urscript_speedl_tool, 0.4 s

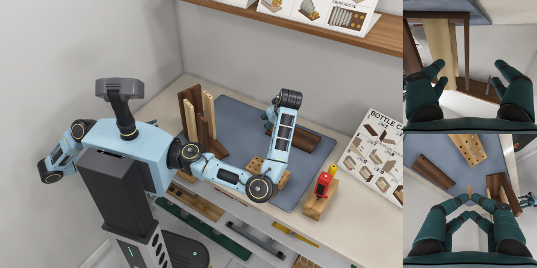R 199 940 986, -15 87 46, -95 0 -30, 2, tips 19 -9 131, 19 10 132, -19 5 130, -19 -6 130. L -298 1174 1219, 85 0 53, -53 0 85, 86, tips 19 51 131, 19 -51 131, -19 -51 131, -19 51 131. Base. Camera 1291, -6 71 71, 100 8 0

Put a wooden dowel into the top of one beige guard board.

speedl(in_tool([-0.212, 0.101, 0.120, -0.08, 0.00, -0.13]), a=5) # right
rq_move(255) # right
set_thumb([0.000, 0.000, 0.000]) # right
set_index([0.000, 0.000, 0.000]) # right
set_middle([0.000, 0.000, 0.000]) # right
set_ring([0.000, 0.000, 0.000]) # right
speedl(in_tool([0.000, 0.001, 0.000, 0.00, 0.00, 0.00]), a=5) # left
rq_move(58) # left
set_thumb([0.000, 0.000, 0.000]) # left
set_index([0.000, 0.000, 0.000]) # left
set_middle([0.000, 0.000, 0.000]) # left
set_ring([0.000, 0.000, 0.000]) # left
set_base([0.000, 0.000, 0.000])
